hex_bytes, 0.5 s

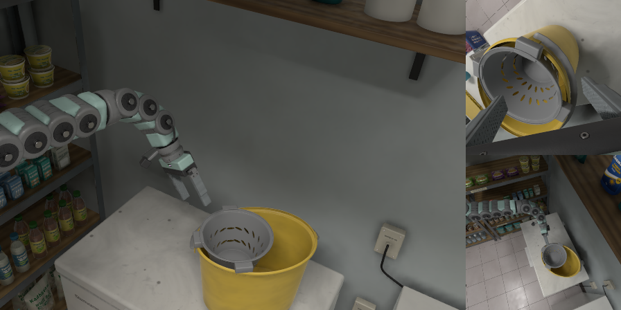R -50 868 1011, 45 88 -17, -59 43 69, 105. Base. Camera 1245, 4 57 82, 100 -7 0

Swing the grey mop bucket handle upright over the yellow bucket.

8037FC8048008008000BA9C874C800
